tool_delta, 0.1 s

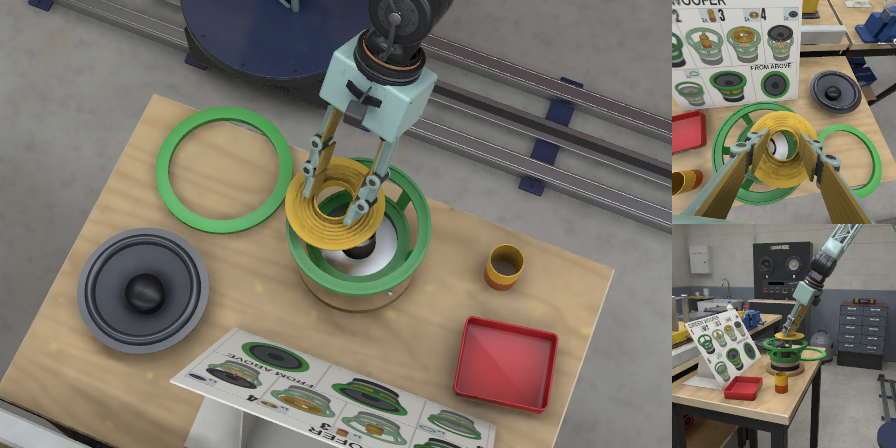R -6 1466 597, -27 88 -38, -80 1 60, 58. Camera 1661, 0 94 35, 100 0 0

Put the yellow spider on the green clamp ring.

R506556498497500503491
